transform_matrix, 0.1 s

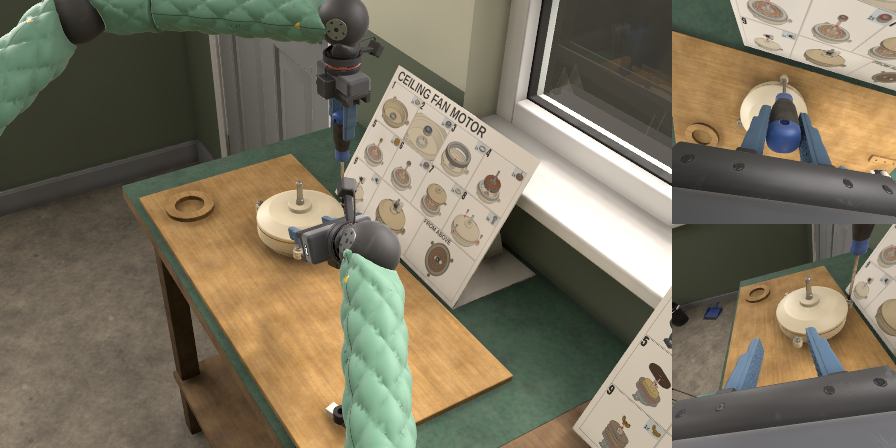R 735 -26 163, 2 91 -41, 100 -3 0, 52. L 892 139 227, 0 0 -100, 4 -100 0, 32. Base. Camera 259 -941 936, 40 70 -60, 87 -50 0
right matrix: 0.007 1.000 0.025 0.735 0.406 -0.025 0.914 -0.026 0.914 0.003 -0.406 0.163; gripper: 0.052
left matrix: 0.999 0.036 -0.003 0.892 0.037 -0.999 0.001 0.139 -0.003 -0.001 -1.000 0.227; gripper: 0.032
base: 0.000 0.000 0.000

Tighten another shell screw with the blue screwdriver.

right matrix: 0.008 1.000 0.025 0.736 0.406 -0.026 0.914 -0.026 0.914 0.003 -0.406 0.163
left matrix: 0.874 0.486 -0.004 0.893 0.486 -0.874 0.000 0.139 -0.003 -0.002 -1.000 0.228; gripper: 0.023
